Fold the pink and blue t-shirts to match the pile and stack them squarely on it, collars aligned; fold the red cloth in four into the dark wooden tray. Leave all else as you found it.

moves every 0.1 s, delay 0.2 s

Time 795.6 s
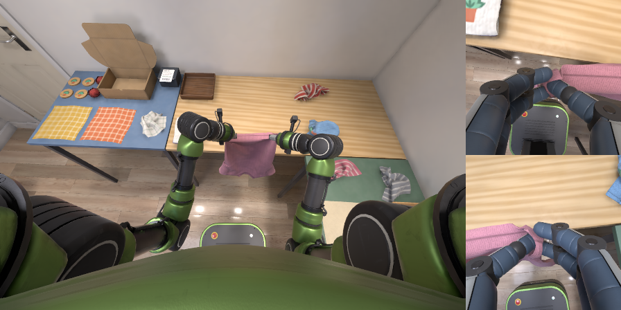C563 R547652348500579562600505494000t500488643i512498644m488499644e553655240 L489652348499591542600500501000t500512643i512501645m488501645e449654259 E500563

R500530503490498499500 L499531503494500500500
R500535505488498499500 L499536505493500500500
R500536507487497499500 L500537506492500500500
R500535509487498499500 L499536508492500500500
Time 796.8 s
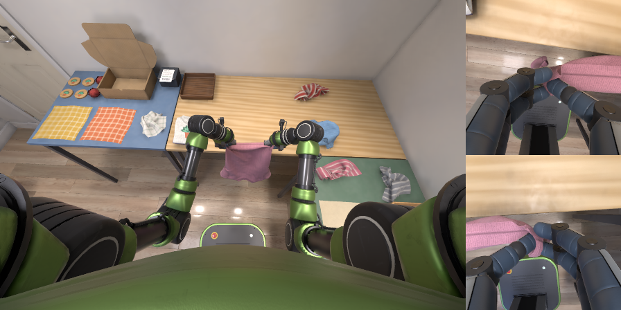C563 R548681355500595531600501499000t500488643i512499644m488499644e556654256 L489681355500598520600500501000t500512643i512501645m488501645e449653265 E500563

R499517519493499500500 L500517519494500500500
R499509511495499500500 L500510511496500500500
hold
R500500501
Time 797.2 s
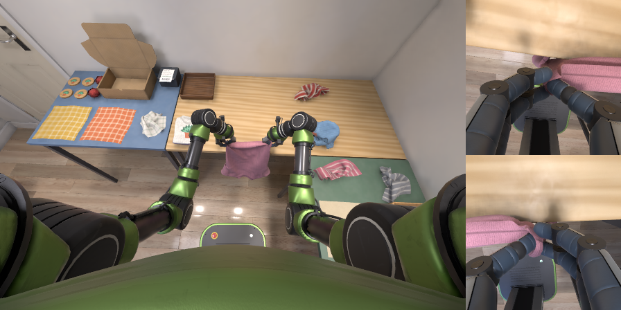C563 R547689363500598519600500501000t500488643i512499644m488499644e556652268 L489689362500599510600500501000t500512643i512501645m488501645e451650274 E500563

hold
hold
L499499500
hold
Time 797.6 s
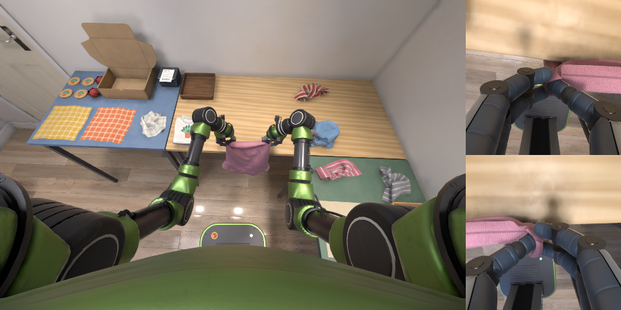C563 R547690364500599517600500501000t500488643i512499644m488499644e557651270 L489690364500600509600500501000t500512643i512501645m488501645e451649276 E500563

hold
L500499500
hold
hold
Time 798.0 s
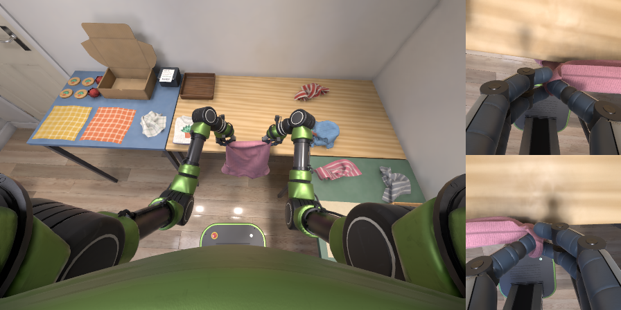C563 R547690364500599517600500501000t500488643i512499644m488499644e557651270 L489690364500600509600500501000t500512643i512501645m488501645e451649276 E500563

hold
hold
B501500500
B507500500
